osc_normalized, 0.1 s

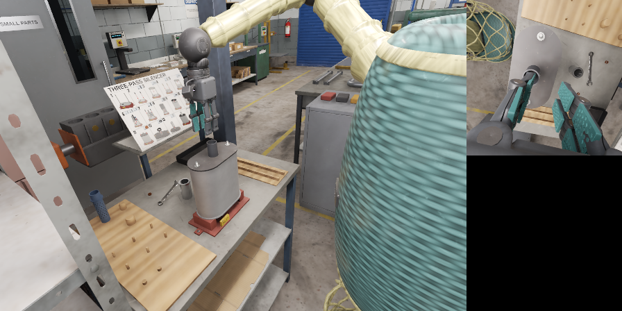R 584 -229 333, 1 1 -100, 95 -32 0, 40. Base. Camera 240 414 627, 32 -81 -49, -94 -33 -7

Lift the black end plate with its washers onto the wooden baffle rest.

[-0.047, 0.002, -0.028, 0.000, 0.000, 0.021, 0.29, 0.000, 0.000, 0.000]
